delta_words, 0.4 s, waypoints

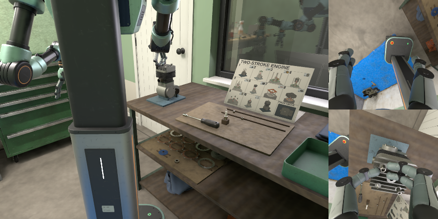R -34 303 1418, 0 100 0, 49 0 87, 13, tips 0 -16 130, 12 15 131, -12 14 131. L -485 369 1070, 0 100 0, 100 0 -2, 126, tips 0 75 145, 12 -74 147, -12 -74 147. Base. Camera 540, -1 40 92, 100 2 0

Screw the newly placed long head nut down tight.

R right 1 down 1 away 6 ccw 53 open 1t500500500i500500500m500500499 L right 0 tipaway 0
